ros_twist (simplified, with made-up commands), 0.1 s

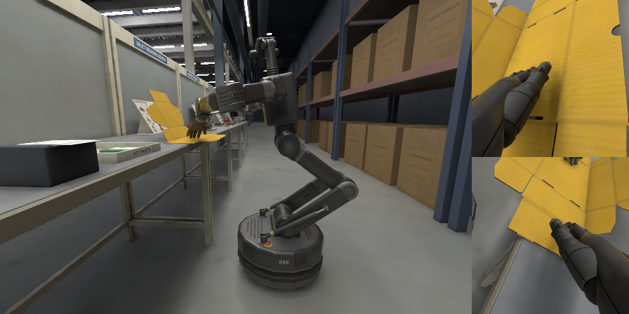R 505 -347 852, -1 -7 -100, 15 99 -7, 29, tips 55 104 74, 27 143 97, 5 153 102, -17 145 97, -41 124 84. L 439 135 805, 3 -3 -100, -53 85 -4, 29, tips 55 -104 75, 27 -143 98, 5 -154 101, -17 -143 99, -40 -123 85. Base. Camera 137 1257 938, 10 -98 -18, -99 -10 -2

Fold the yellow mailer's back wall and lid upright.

right_twist: {linear: {x: 0.002, y: 0.083, z: -0.043}, angular: {x: 0.13, y: 0.16, z: 0.00}}
right_gripper: {position: 0.030}
right_thumb: {thumb_x: 0.000, thumb_y: 0.000, thumb_z: 0.000}
right_index: {index_x: 0.000, index_y: 0.000, index_z: 0.000}
right_middle: {middle_x: 0.000, middle_y: 0.000, middle_z: 0.000}
right_ring: {ring_x: 0.000, ring_y: 0.000, ring_z: 0.000}
right_little: {little_x: 0.000, little_y: 0.000, little_z: 0.000}
left_twist: {linear: {x: -0.017, y: -0.033, z: 0.121}, angular: {x: 0.32, y: 0.17, z: 0.00}}
left_gripper: {position: 0.024}
left_thumb: {thumb_x: 0.000, thumb_y: 0.000, thumb_z: 0.000}
left_index: {index_x: 0.000, index_y: 0.000, index_z: 0.000}
left_middle: {middle_x: 0.000, middle_y: 0.000, middle_z: 0.000}
left_ring: {ring_x: -0.010, ring_y: -0.020, ring_z: -0.013}
left_little: {little_x: 0.000, little_y: 0.000, little_z: 0.000}
cmd_vel: {linear: {x: 0.001, y: 0.000}, angular: {z: -0.01}}
